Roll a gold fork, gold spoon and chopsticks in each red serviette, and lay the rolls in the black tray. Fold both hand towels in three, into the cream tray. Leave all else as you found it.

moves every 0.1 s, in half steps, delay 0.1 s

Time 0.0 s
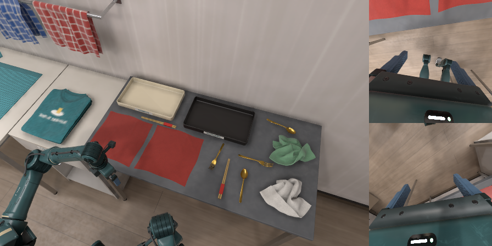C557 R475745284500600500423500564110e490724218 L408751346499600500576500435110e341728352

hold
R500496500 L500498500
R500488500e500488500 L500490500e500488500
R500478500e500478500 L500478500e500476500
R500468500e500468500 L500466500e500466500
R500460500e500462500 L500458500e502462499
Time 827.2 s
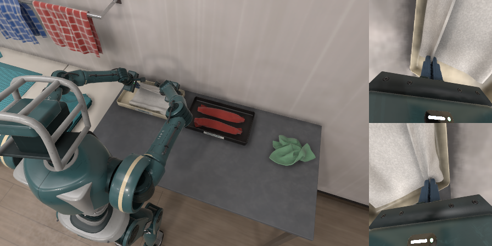C557 R475774474515588545529453583002e486693384 L418775494516588544471547417003e357692428

hold
hold
hold
R501492502500502500500 L496492506499498503500
R498484507 L493484509
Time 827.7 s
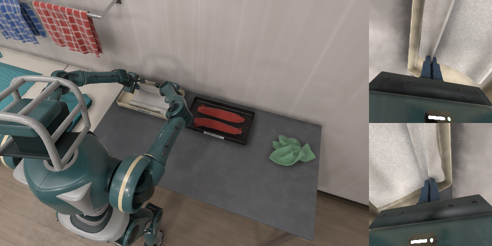C557 R475775474515588544529453584002e486693384 L418776494516589544471546416003e357692428

R497478510498500501500 L492478512
R496474512 L492474512500500500500
R498472512497500499500 L492470514498500501500
R498470512 L492470514
R499468509498502501500 L493468509498498501500
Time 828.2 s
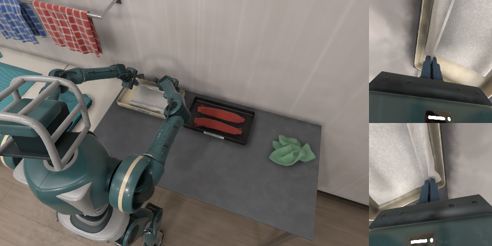C557 R474768477515589542529455585002e484692385 L417769496515589542470545416003e356689428

R500466504496502501500 L494464507496498501500
R499460498 L496458500496500501500
R500454494496500500500 L493454494496500501500
R499446486494500500500 L492446486494500502500
R495440481493500503500 L491440482494500502500
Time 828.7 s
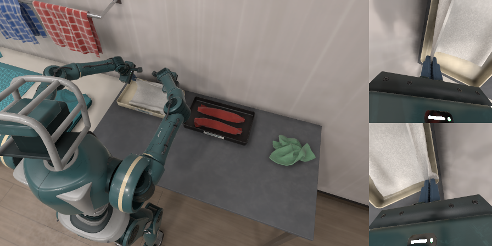C557 R473758476514591540530458586002e484687385 L416759496514591539470542414003e354685428

R495436476493502503500 L489436477493500503500
R493436472492502501500 L487436473493498503500e479454495
R493438471492500501500 L487438473493498503500e483454494
R493440471493500503500 L487438473491500504500e482458492
R493442472491500504500 L489440472491500504500
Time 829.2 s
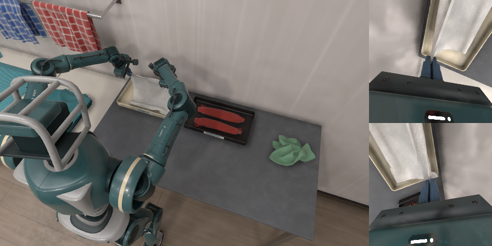C557 R470741469512593534530464588002e489676382 L413743489512593534469536412003e348674427

R493442472490502502500 L489444472491500504500
R491444471490502502500 L487444473491500504500
R491442471491500504500 L486442471491500504500
R492444469491500504500 L488442470491500504500
R491446467490500502500e499462487 L488446468489500504500
